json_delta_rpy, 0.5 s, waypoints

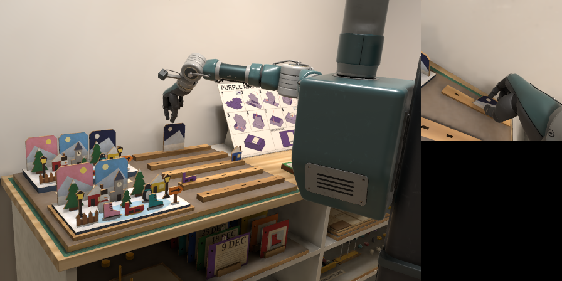R 741 -354 965, 6 -2 -100, 92 -40 7, 7, tips 15 31 124, 16 63 126, 7 43 74, -10 41 66, -22 39 59. Base. Camera -129 763 1280, 51 -82 -27, -84 -54 6

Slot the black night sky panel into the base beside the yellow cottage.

{"arm": {"position": {"x": 14.1, "y": -45.9, "z": -16.0}, "rotation": {"roll": -0.2, "pitch": -0.4, "yaw": -0.2}, "thumb": {"thumb_x": -0.3, "thumb_y": -0.1, "thumb_z": 0.0}, "index": {"index_x": -0.1, "index_y": -0.3, "index_z": -0.4}, "middle": {"middle_x": 0.0, "middle_y": 0.0, "middle_z": 0.1}, "ring": {"ring_x": 0.0, "ring_y": 0.0, "ring_z": 0.2}, "little": {"little_x": 0.5, "little_y": 0.3, "little_z": 0.1}}}
